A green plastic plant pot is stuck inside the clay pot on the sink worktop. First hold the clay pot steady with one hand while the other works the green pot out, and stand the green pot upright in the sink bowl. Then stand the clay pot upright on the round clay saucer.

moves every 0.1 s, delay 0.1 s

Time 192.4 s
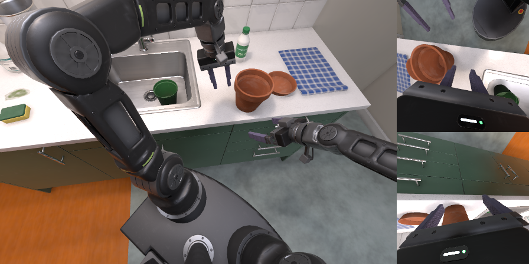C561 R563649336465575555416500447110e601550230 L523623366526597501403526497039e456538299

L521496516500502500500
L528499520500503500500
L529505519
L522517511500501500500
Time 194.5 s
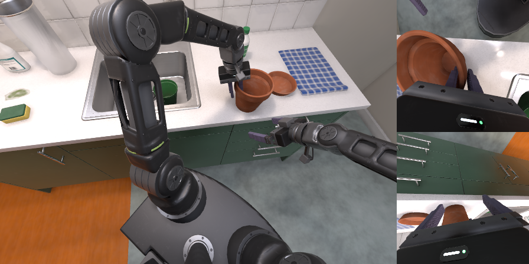C561 R563649336465575555416500447110e601550230 L542648375526597500403526501016e470545322

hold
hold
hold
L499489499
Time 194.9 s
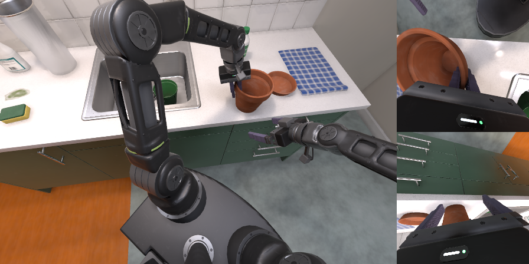C561 R563649336465575555416500447110e601550230 L542648375525597500403525501014e470545322

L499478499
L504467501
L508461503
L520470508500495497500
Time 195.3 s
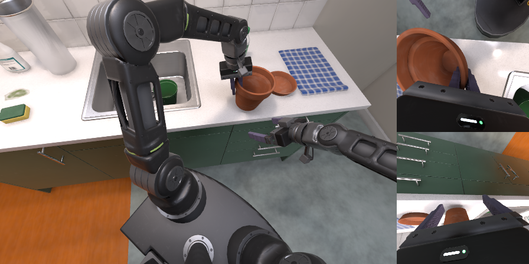C561 R563649336465575555416500447110e601550229 L542639375523597500403523501014e470544319

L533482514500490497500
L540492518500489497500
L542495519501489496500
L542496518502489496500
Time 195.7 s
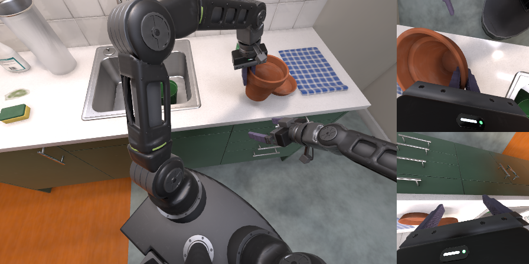C561 R563649336465575555415500447110e601550229 L556634382522598502403522487014e481549326

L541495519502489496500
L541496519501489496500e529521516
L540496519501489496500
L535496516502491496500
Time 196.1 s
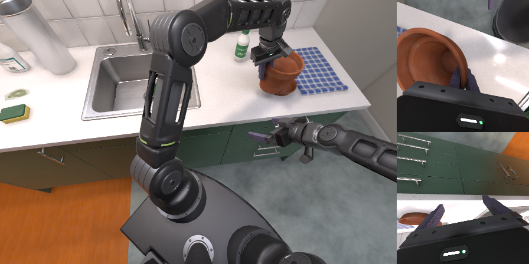C561 R563649336465575556415500447110e601550229 L574635391521598506407522470014e497559333

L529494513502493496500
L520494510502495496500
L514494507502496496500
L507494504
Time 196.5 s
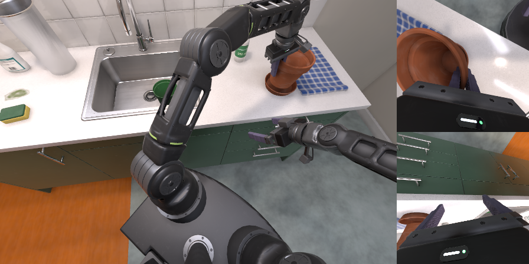C561 R563649335465575556415500447110e601550229 L585636396521597509411523461014e506566335

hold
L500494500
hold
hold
